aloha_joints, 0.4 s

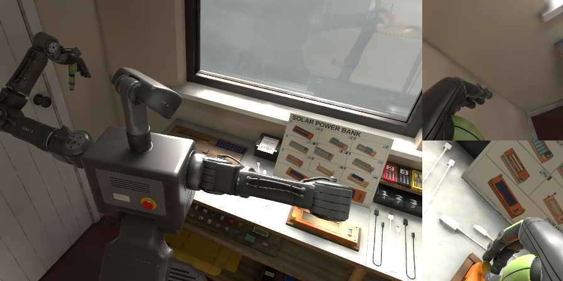R joints 48 113 -90 115 73 -10 18, 286 -516 49, 2 1 -100, 100 -3 2, 2, tips 13 39 123, 23 63 125, 6 50 123, -10 43 56, -22 42 51. L joints 112 83 -69 102 89 -96 18, 400 444 395, 0 0 -100, -100 0 0, 96, tips 15 12 123, 21 -106 124, 4 -106 125, -13 -107 122, -28 -104 102. Torso joints 390. Base. Camera -596 -346 1006, 77 17 -62, 24 -97 3
[1.953, 1.453, -1.206, 1.775, 1.562, -1.679, 0.317, 1.00, 0.015, 0.012, 0.123, 0.021, -0.106, 0.124, 0.004, -0.106, 0.125, -0.013, -0.107, 0.122, -0.028, -0.104, 0.102, 0.846, 1.978, -1.579, 2.014, 1.278, -0.181, 0.319, 0.02, 0.013, 0.039, 0.123, 0.023, 0.063, 0.125, 0.006, 0.050, 0.123, -0.010, 0.043, 0.056, -0.022, 0.042, 0.051, 0.390, 0.000, 0.000, 0.000]

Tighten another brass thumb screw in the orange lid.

[1.952, 1.452, -1.206, 1.773, 1.562, -1.678, 0.316, 1.00, 0.015, 0.012, 0.123, 0.021, -0.106, 0.124, 0.004, -0.106, 0.125, -0.013, -0.107, 0.122, -0.028, -0.104, 0.102, 1.210, 1.988, -1.812, 2.122, 0.727, -0.473, 0.978, 0.00, 0.017, 0.049, 0.120, 0.023, 0.059, 0.124, 0.006, 0.048, 0.122, -0.011, 0.043, 0.056, -0.021, 0.042, 0.051, 0.389, 0.000, 0.000, 0.000]
